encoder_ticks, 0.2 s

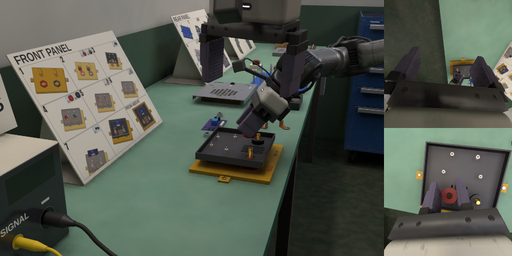R joints 55 58 -63 124 -139 78 61, 520 -266 94, 61 1 -79, 2 -100 0, 29. L joints 105 29 -87 90 104 -97 123, 547 114 294, 1 -5 -100, 87 -49 4, 94. Torso joints 239. Camera 585 619 410, 6 -94 -34, -100 -7 0
2673,2705,1333,3459,464,2936,2741,29,3237,2383,1059,3077,3226,943,3449,94,239

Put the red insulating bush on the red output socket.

2670,2668,1319,3462,438,2955,2758,21,3237,2383,1059,3078,3226,944,3450,94,239
